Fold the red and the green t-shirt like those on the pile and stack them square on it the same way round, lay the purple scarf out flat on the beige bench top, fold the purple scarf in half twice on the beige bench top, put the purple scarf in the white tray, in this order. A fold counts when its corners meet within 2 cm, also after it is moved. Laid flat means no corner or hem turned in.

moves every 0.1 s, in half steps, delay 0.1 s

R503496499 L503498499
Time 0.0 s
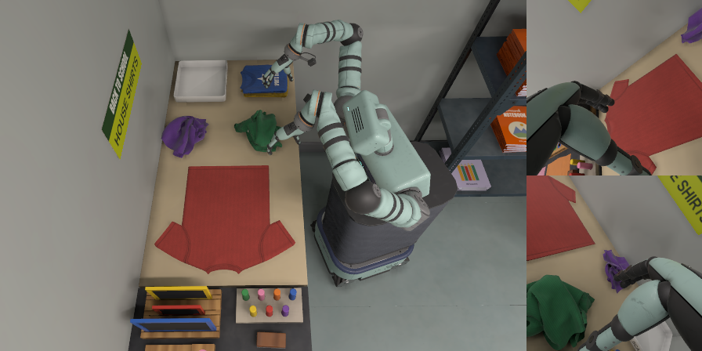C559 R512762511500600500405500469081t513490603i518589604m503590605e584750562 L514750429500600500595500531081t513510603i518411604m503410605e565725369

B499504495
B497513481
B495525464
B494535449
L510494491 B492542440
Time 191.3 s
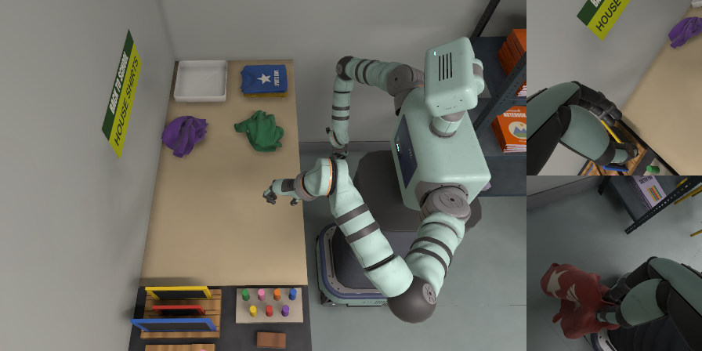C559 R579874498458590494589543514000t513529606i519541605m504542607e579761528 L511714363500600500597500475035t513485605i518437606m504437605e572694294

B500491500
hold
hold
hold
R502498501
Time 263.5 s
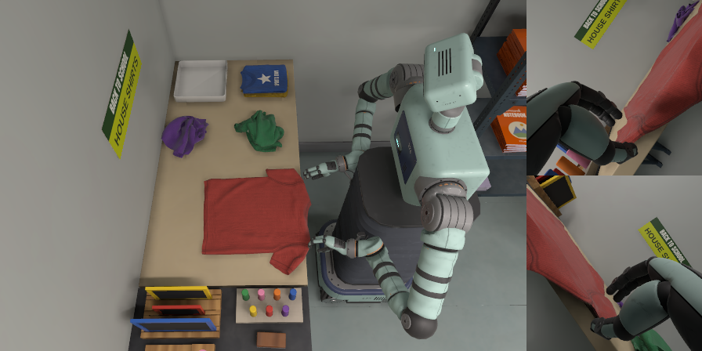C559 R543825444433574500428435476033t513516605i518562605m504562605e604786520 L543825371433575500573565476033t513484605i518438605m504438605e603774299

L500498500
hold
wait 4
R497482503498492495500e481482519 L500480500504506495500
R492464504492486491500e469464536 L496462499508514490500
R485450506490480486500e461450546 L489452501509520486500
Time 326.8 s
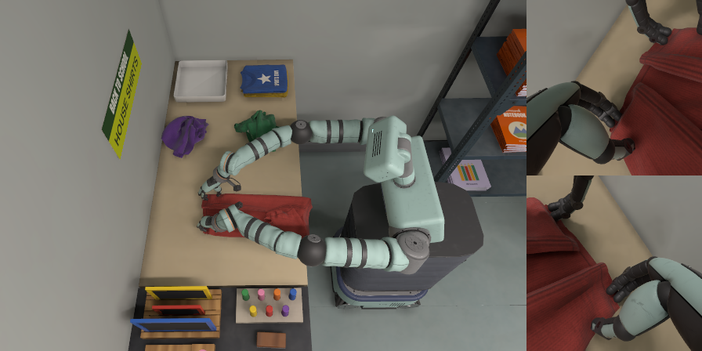C559 R446828425500600500404500473031t513518604i518561605m503561605e533784469 L448828390499600500597501475024t513477604i518442605m504440605e534770348

R504500499t500504500i500496500m500495500 Lt501486495i499511497m500506498
Rt500504500i500496500m500495500 L505502498m500505499
R504500501t500504500i500496500m500495500 L505502498t501493498m500504500
Rt500504500i500496500m500495500 Li500506498
Rt500504500i500496500m500495500 L503504499t501491497i500508498m500504500
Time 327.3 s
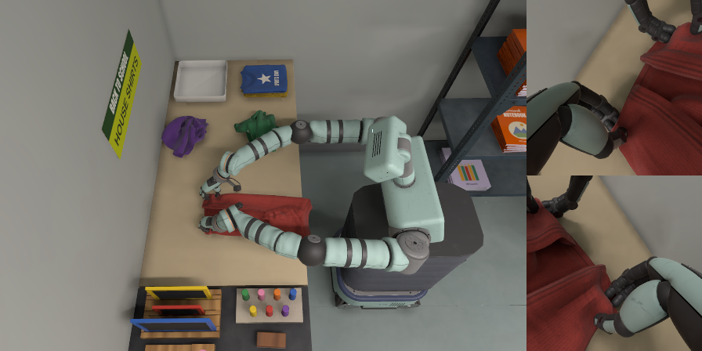C559 R446828425500600500404500473019t513523605i518556605m503554605e533784469 L448829390500600500597500475002t514464600i517451603m504448603e534770348

R504502499t500505500i500496500m500495500
Rt500505500i500496500m500495500 Lt501490497i500509498
Rt500505500i500496500m500495500 Li500509497m500505499
Rt500506500i500496500m500495500 Lt501489496i500510497
Rt499506500i500496501m500495500 Lt501488495
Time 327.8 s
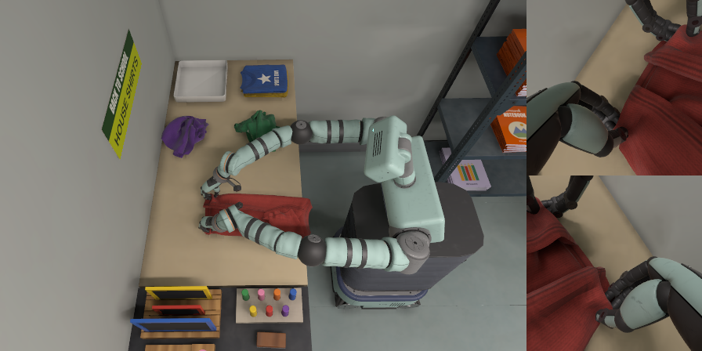C559 R446828425500600500404500473008t513528605i518550605m503547605e533784469 L448829390499600500597501475001t514464601i518451604m503450604e534770348

Rt499507499i500496500m500494499 Li499511496m500505499
Rt499508499i500494500m500494500
Rt500503499i500493499m500494500 Lt501487495
Ri500493499 Li500511496
Rt500509498i500495499m501497498 Li500512496m501504498
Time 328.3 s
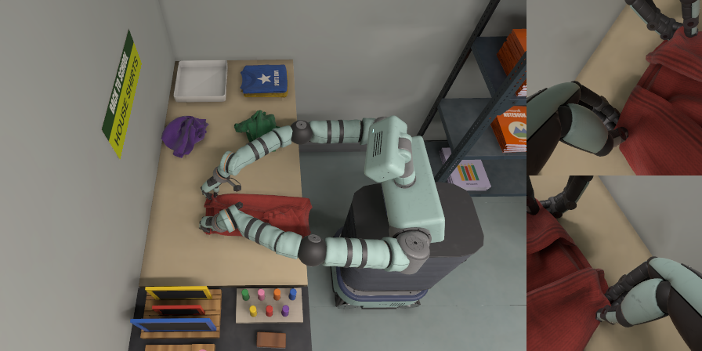C559 R446828425500600500404500473003t513529606i518546606m503542607e533784469 L448829390499600500597501475000t514464602i517452604m503452604e534770348

R504502501t501519495i499492497m501495497 Lm501505498
Rt502527490i498487494m501493495 Lt501486494
Rt502530488i498484493m501491495
L504504499i499512495
Ri501484493 Lm500505498
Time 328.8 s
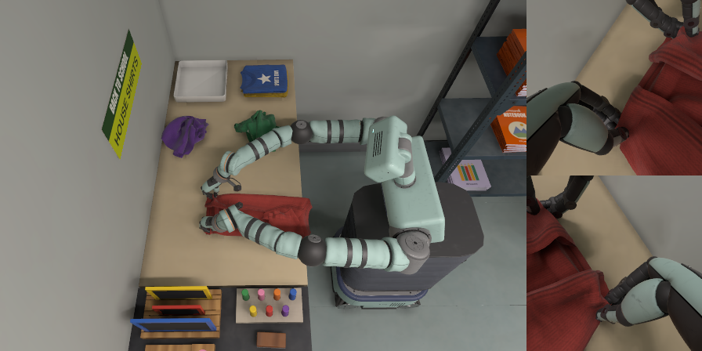C559 R446828425500600500404500473001t513530606i515544606m504542606e533784469 L448829390499600500597501475000t514464602i518452605m504452604e534770348

R502502501
L504506499
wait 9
R502504501
hold
hold
R504500499 L503504499i499513495
R506484500 L504486499
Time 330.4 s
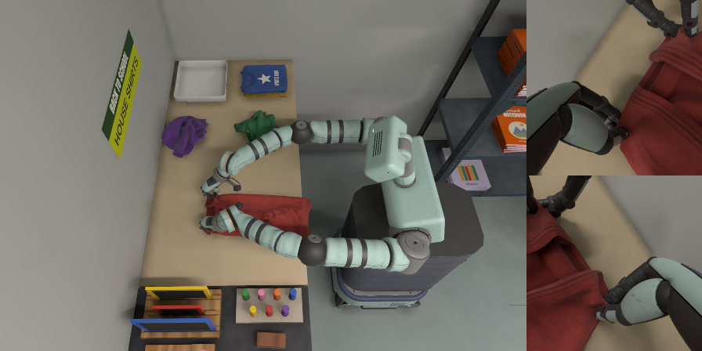C559 R446828425500600500404500473001t514529606i517543606m507542606e533784469 L448829390499600500597501475000t514464602i518452605m504453604e534770348

R506464500 L508464501499502496500
R513442498501500498500 L515442499t501485494
R523428500501500496500 L522428497501500496500
R532426500 L528424497499500496500
R535432497499500496500 L532430498499500496500t501484493m500505498
